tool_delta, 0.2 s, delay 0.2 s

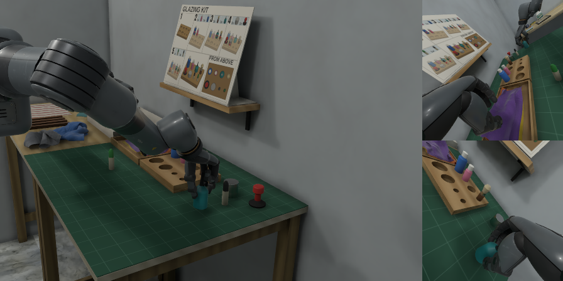R -8 459 952, 6 100 -6, 58 1 81, 30, tips 17 23 123, 26 69 124, 6 70 124, -13 42 58. L -312 384 1460, 24 97 -9, -91 25 34, 28, tips 17 -24 123, 26 -69 125, 6 -69 124, -13 -40 66. Base. Camera 531, 1 32 95, 100 -5 0

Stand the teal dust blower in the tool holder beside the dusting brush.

R542525466501501500485t500506499i500497500m500498500r500500499 L500500500500500500499t500500500i500500500m500500500r500500500 B500500500
